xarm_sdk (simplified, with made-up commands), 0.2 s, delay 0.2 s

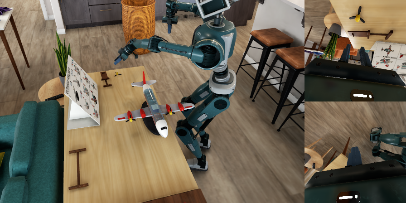R 375 -292 249, 1 0 -100, -100 1 -1, 0. L 699 42 118, 69 17 -71, -23 97 0, 29. Base. Camera 21 1527 1069, 20 -74 -64, -96 -26 1
right.set_servo_cartesian([375.4, -292.0, 249.0, -179.5, 0.1, -90.3])
right.set_gripper_position(0)
left.set_servo_cartesian([699.1, 42.4, 118.0, 179.8, 44.9, -166.7])
left.set_gripper_position(223)
base.move(0.0, 0.0, 0.0)

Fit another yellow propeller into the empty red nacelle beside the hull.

right.set_servo_cartesian([375.5, -291.8, 249.1, -179.5, 0.0, -90.3])
left.set_servo_cartesian([700.5, 37.4, 63.7, 179.8, 44.8, -166.7])
